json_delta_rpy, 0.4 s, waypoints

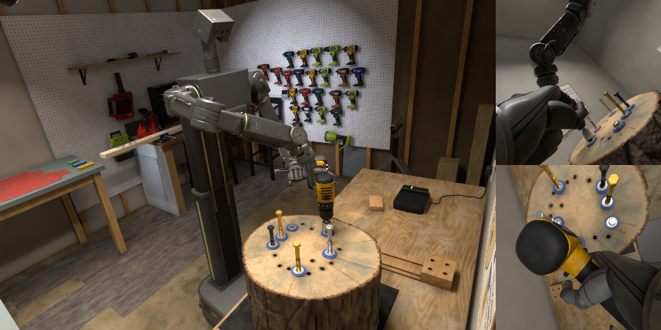R 649 -40 1096, 81 44 -38, -20 -41 -89, 5, tips 28 28 94, 20 55 85, 4 36 75, -8 30 70, -24 43 68. L 483 -36 1039, 55 -61 -57, -38 42 -82, 0, tips 29 -55 86, 17 -35 54, 5 -34 54, -8 -32 49, -18 -31 46. Base. Camera 1113 -817 1566, -69 61 -38, 70 71 -12

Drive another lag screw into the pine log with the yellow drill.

{"right": {"position": {"x": -3.5, "y": -0.9, "z": 1.8}, "rotation": {"roll": -0.3, "pitch": 1.4, "yaw": 0.6}, "grip": 0.00, "thumb": {"thumb_x": -2.8, "thumb_y": 40.5, "thumb_z": -20.6}, "index": {"index_x": -6.3, "index_y": -15.9, "index_z": -43.0}, "middle": {"middle_x": -0.8, "middle_y": -0.7, "middle_z": -31.3}, "ring": {"ring_x": -0.1, "ring_y": 6.0, "ring_z": -32.0}, "little": {"little_x": 6.0, "little_y": -8.0, "little_z": -31.0}}, "left": {"position": {"x": -1.0, "y": 0.6, "z": -0.5}, "rotation": {"roll": 0.0, "pitch": 0.1, "yaw": -0.2}, "thumb": {"thumb_x": -0.5, "thumb_y": -0.5, "thumb_z": -0.2}, "index": {"index_x": 0.0, "index_y": 0.1, "index_z": -0.1}, "middle": {"middle_x": 0.0, "middle_y": 0.0, "middle_z": -0.1}, "ring": {"ring_x": 0.0, "ring_y": 0.1, "ring_z": 0.4}, "little": {"little_x": 0.0, "little_y": -1.0, "little_z": 0.0}}, "base": {"forward": 0.1, "left": 0.0, "turn_left": 0.0}}
